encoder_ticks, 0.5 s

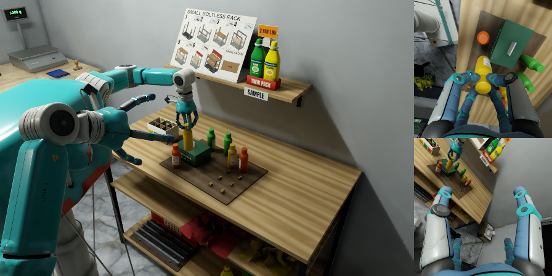R joints 69 40 -18 127 82 -77 110, 373 -33 560, 31 83 -46, 94 -33 4, 126, tips 0 -73 123, 72 0 123, 0 72 123, -72 0 123. L joints -24 75 27 120 81 -98 -37, 259 532 243, 2 0 -100, -60 80 -1, 19, tips 0 16 122, 16 0 122, 0 -16 122, -17 0 122. Torso joints 563. Base. Camera 675 -564 905, -25 81 -52, 96 28 -1
2828,2503,1843,3495,2984,1166,3305,126,0,-73,123,72,0,123,0,72,123,-72,0,123,1776,2900,2352,3418,2966,933,1629,19,0,16,122,16,0,122,0,-16,122,-17,0,122,563,0,0,2048

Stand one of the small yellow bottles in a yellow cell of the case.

2828,2502,1843,3496,2984,1166,3305,126,0,-73,123,72,0,123,0,72,123,-72,0,123,1574,2875,2574,3405,3013,921,1746,4,0,-4,110,-14,0,101,0,15,101,13,0,101,563,0,0,2048
